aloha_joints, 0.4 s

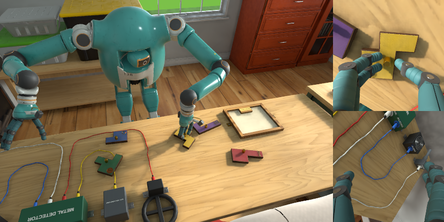R joints 28 81 2 115 54 -81 70, 519 -476 908, 51 -24 -82, 63 -54 55, 126, tips 0 -75 146, 12 74 147, -12 74 147. L joints 70 50 -50 98 -113 94 11, 498 179 754, -1 0 -100, 71 -70 -1, 23, tips 0 20 145, 12 -19 147, -12 -19 147. Torso joints 417. Base. Camera 1146 -74 1537, -72 18 -67, 23 97 1
[1.220, 0.870, -0.865, 1.710, -1.974, 1.647, 0.197, 0.18, 0.000, 0.020, 0.145, 0.012, -0.019, 0.147, -0.012, -0.019, 0.147, 0.492, 1.413, 0.030, 2.002, 0.949, -1.422, 1.219, 1.00, 0.000, -0.075, 0.146, 0.012, 0.074, 0.147, -0.012, 0.074, 0.147, 0.417, 0.000, 0.000, 0.000]

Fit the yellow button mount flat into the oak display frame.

[1.217, 0.867, -0.868, 1.704, -1.979, 1.638, 0.193, 0.14, 0.000, 0.015, 0.145, 0.012, -0.014, 0.147, -0.012, -0.014, 0.147, 0.491, 1.413, 0.030, 2.002, 0.948, -1.422, 1.219, 1.00, 0.000, -0.075, 0.146, 0.012, 0.074, 0.147, -0.012, 0.074, 0.147, 0.417, 0.000, 0.000, 0.000]
